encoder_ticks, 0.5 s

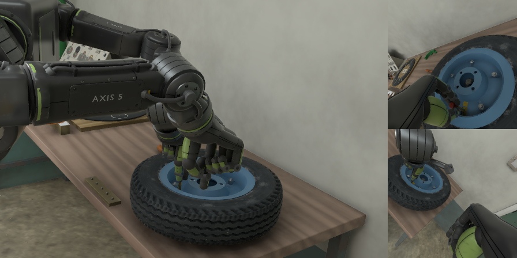R joints 122 85 -121 112 106 -55 -23, 421 -336 244, 1 0 -100, 70 71 0, 0, tips 21 44 81, 18 48 125, 6 44 75, -10 40 66, -22 39 60. L joints 80 -10 -100 81 70 -116 161, 403 -52 121, 0 1 -100, -33 -94 -1, 2, tips 15 -37 124, 24 -51 125, 7 -57 125, -10 -43 56, -22 -42 51. Torso joints 468. Base. Camera 325 -1059 607, 9 93 -34, 99 -7 7
3431,3010,676,3327,3254,1427,1789,0,21,44,81,18,48,125,6,44,75,-10,40,66,-22,39,60,2959,1935,908,2969,2845,730,3884,2,15,-37,124,24,-51,125,7,-57,125,-10,-43,56,-22,-42,51,468,0,0,2048

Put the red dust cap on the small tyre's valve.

3430,3010,675,3327,3254,1428,1788,0,22,44,81,18,48,125,6,43,75,-9,40,66,-22,39,59,2952,1931,897,2958,2841,743,3883,0,14,-51,119,23,-51,124,5,-42,117,-10,-43,56,-21,-42,51,468,0,0,2048
